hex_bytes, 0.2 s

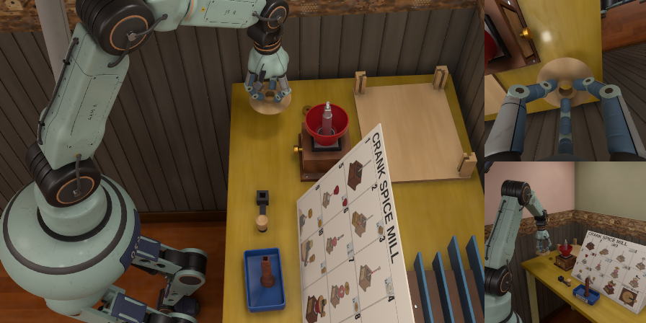R -16 991 915, 0 100 0, -71 0 71, 30, tips 0 -23 146, 20 11 146, -20 12 147. Base. Camera 1925, -7 81 58, 100 8 0

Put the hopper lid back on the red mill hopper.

7EE6E55FC800800800E538008217F27D67F37E68267EC7ED800800800
